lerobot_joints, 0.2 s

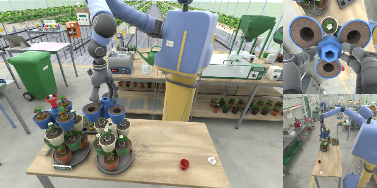R joints 116 17 -119 83 -73 28 -26, 871 -60 456, -1 -1 -100, -100 0 1, 56, tips 0 -40 176, 15 39 178, -15 39 178. Torso joints 932. Base. Camera 1279 432 895, -70 -47 -54, -56 83 1
{"j1.pos": 116.3, "j2.pos": 16.5, "j3.pos": -118.6, "j4.pos": 83.2, "j5.pos": -73.3, "j6.pos": 27.5, "j7.pos": -25.7, "grip.pos": 37, "thumb_x.pos": 0.0, "thumb_y.pos": -39.8, "thumb_z.pos": 176.3, "index_x.pos": 15.2, "index_y.pos": 38.6, "index_z.pos": 177.8, "middle_x.pos": -15.2, "middle_y.pos": 38.6, "middle_z.pos": 178.0, "t1.pos": 932.4, "forward.pos": 0.0, "left.pos": 0.0, "turn_left.pos": 0.0}

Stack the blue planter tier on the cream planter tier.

{"j1.pos": 115.5, "j2.pos": 15.5, "j3.pos": -118.2, "j4.pos": 82.5, "j5.pos": -72.8, "j6.pos": 26.7, "j7.pos": -24.8, "grip.pos": 27, "thumb_x.pos": 0.0, "thumb_y.pos": -15.8, "thumb_z.pos": 169.9, "index_x.pos": 15.2, "index_y.pos": 19.4, "index_z.pos": 173.8, "middle_x.pos": -15.2, "middle_y.pos": 20.0, "middle_z.pos": 173.8, "t1.pos": 932.6, "forward.pos": 0.0, "left.pos": 0.0, "turn_left.pos": 0.0}
